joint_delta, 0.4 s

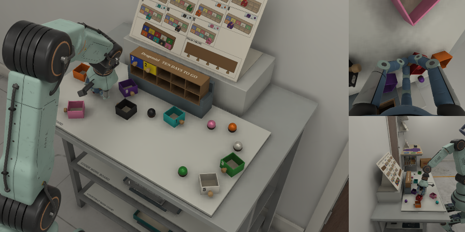R joints -21 2 116 21 34 -60, 422 225 831, 19 37 -91, 40 82 41, 5, tips 0 -5 144, 12 5 146, -13 5 146. Torso joints 60. Base. Camera -250 -589 1732, 57 43 -70, 63 -78 3

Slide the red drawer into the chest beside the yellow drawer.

R499477486478531536495t500504498i489497495m511496495 B500500500
